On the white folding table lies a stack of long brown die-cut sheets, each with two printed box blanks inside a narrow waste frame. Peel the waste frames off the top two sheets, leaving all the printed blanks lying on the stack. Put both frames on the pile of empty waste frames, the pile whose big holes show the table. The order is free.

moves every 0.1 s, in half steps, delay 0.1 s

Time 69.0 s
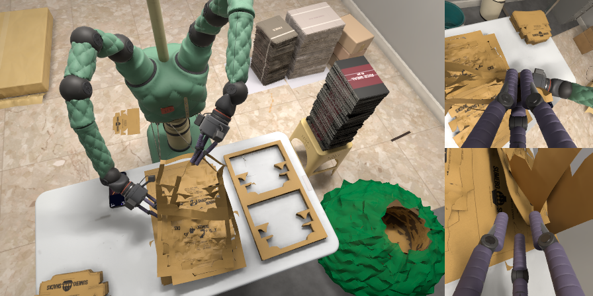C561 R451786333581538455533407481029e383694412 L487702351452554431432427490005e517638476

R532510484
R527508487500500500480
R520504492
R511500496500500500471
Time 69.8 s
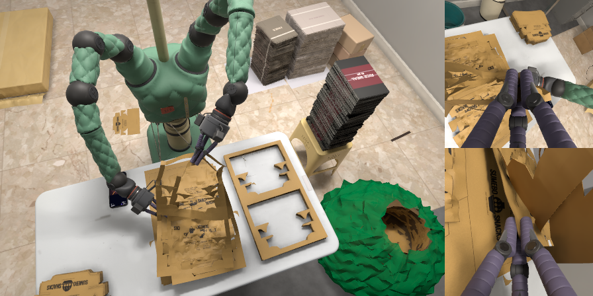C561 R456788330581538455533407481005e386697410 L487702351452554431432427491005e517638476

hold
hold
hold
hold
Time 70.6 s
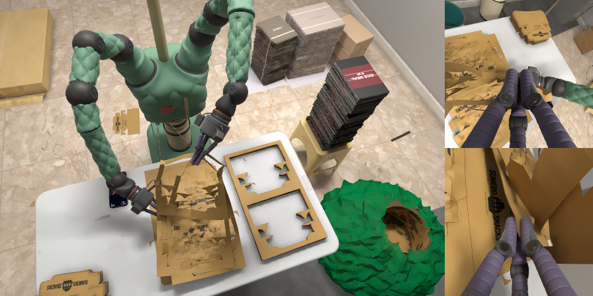C561 R455787330581538455533407481005e386696410 L487702351452554431432427491005e517638476

hold
hold
hold
hold
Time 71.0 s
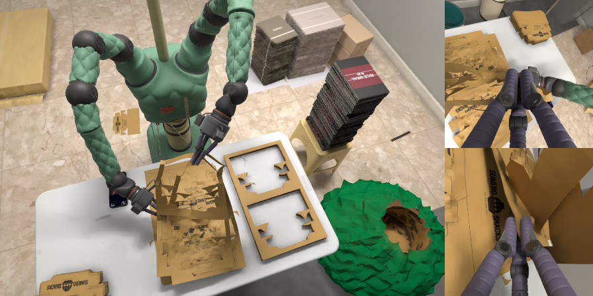C561 R455787330581538455533407481005e386696410 L487702351452554431432427491005e517638476

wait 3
R499498504 L504496503
R499502504 L505496503
R499508504502500502500 L511494504
R501514504501500504500 L518494504
R501520504503500507500 L525492505
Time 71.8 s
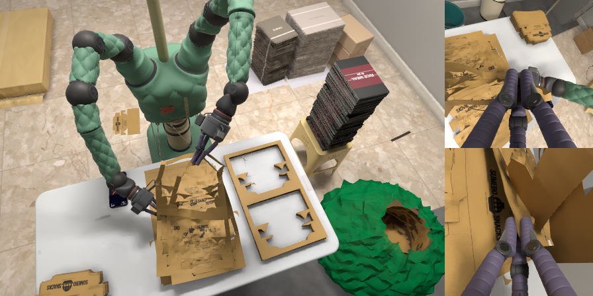C561 R455788330581538455533408481005e386697410 L487702351452554431432427490005e517638476

R503526507503500507500 L533490507
R505532507505500507500 L540490506
R506538509505500507500 L543488507
R508540510506500509500 L543488507
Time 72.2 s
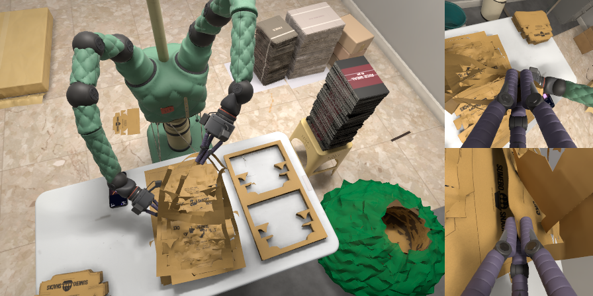C561 R455793330579542455536409480005e387699409 L492701352452554431432427491005e519639477

R508542510506500509500 L543488507
R506540509506500509500 L545488507
R501536506504500509500 L545486507
R501528506503500507500 L541490509
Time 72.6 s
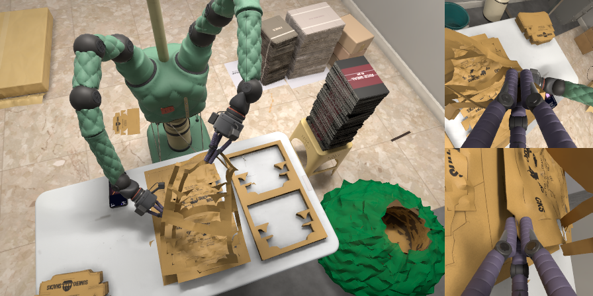C561 R456800332577547457540412477005e388702408 L499700352452554431432427491005e521639478

R499522504503500507500 L540490506
R501518504 L533492507
R499510504 L529492506
L522494505
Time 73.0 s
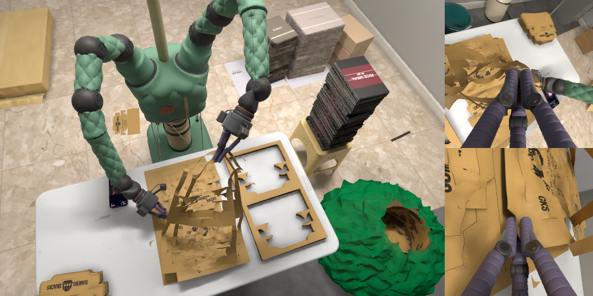C561 R456804332576550458543413476005e389704408 L505699353452554431432427491005e523640478

R499500504 L516494503
hold
hold
hold
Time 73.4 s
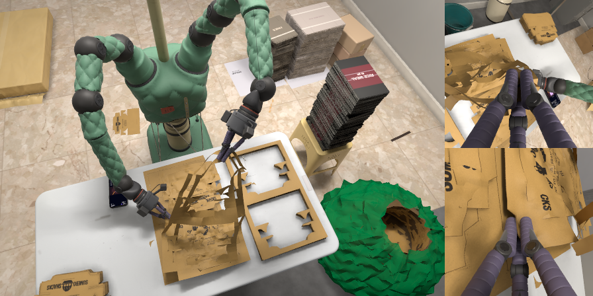C561 R456804332576550458543413476005e389704408 L507699353452554431432427491005e523640478

hold
hold
hold
hold
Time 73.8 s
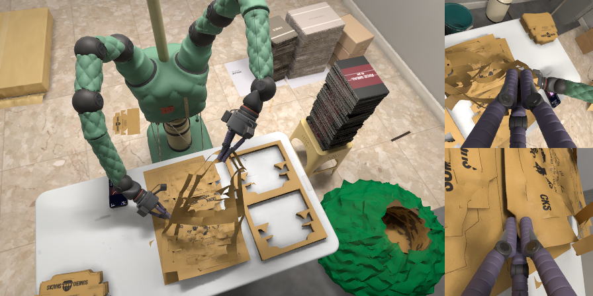C561 R456804332576550458543413476005e389704408 L507699353452554431432427491005e523640478

hold
hold
hold
hold
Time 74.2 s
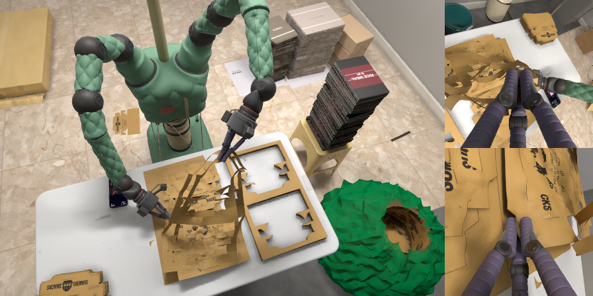C561 R456804332576550458543413476005e389704408 L507699353452554431432427491005e523640478

hold
hold
hold
hold
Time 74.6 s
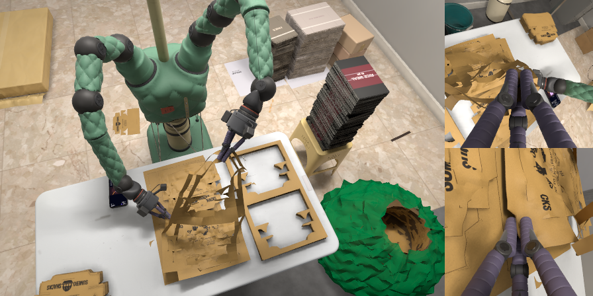C561 R456804332576550458543413476005e389704408 L507699353452554431432427491005e523640478

hold
hold
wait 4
L502494500
L503490496
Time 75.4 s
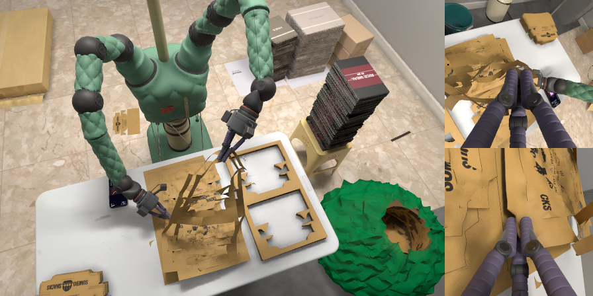C561 R456804332576550458543413476005e389704408 L507699353452554431432427491005e523640478

L507486487498502498500
L508480479496502497500
L512476470495504495500
L514472464493504494500
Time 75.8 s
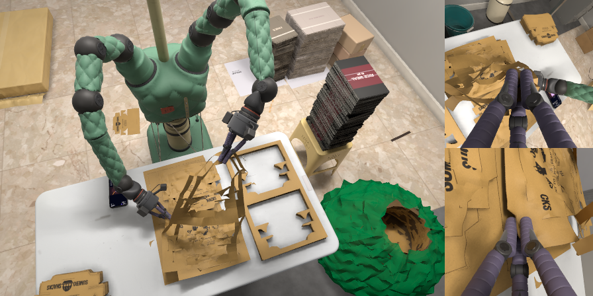C561 R456804332576550458543413476005e389704408 L508697350452554431431428492005e523641476

L514470460493504494500
L515468458493504494500
L517468457493502494500
R500498502 L517468457493504494500
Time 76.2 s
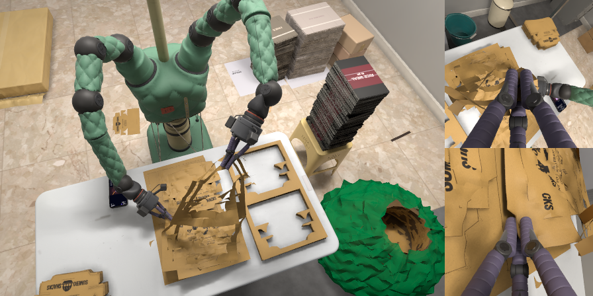C561 R456804332576550458543413476005e389704408 L511693343452553430429430496005e523644470

L517468457493504494500
L515468458493504494500
L515466458493502494500
L515468458493502494500
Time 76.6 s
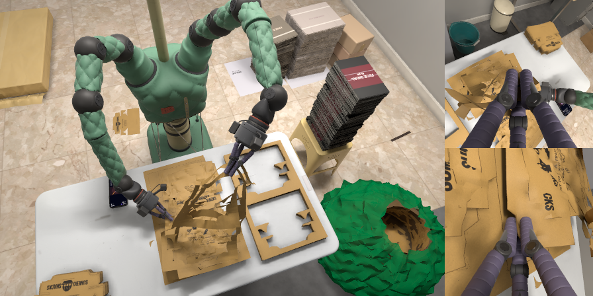C561 R456804332576550458543413475005e389704408 L514688335452552429426432500005e523648464

L514474462493502494500
L513476466495504495500
L512480474495502497500
L508484483
